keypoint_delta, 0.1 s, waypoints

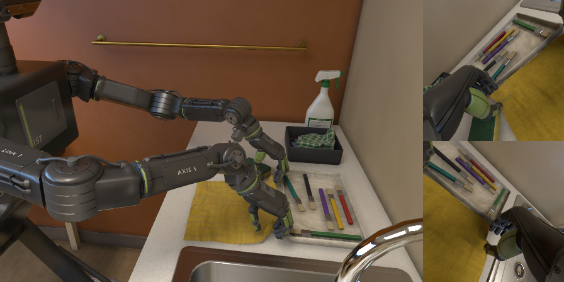R 137 531 581, 0 100 1, 100 0 -4, 29, tips 15 25 125, 21 68 126, 4 69 126, -12 69 122, -27 71 109. L 175 530 792, 1 100 0, -97 1 25, 29, tips 15 -25 124, 21 -69 125, 4 -69 125, -13 -69 122, -28 -71 109. Base. Camera 1483, 0 46 89, 100 0 0

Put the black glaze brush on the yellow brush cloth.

R497467496497500497506499497t500498500i500501500m500501500r500501500l500501500 L487462502498500499507499497t500502500i500499500m500499500r500499500l500499500 B500500500
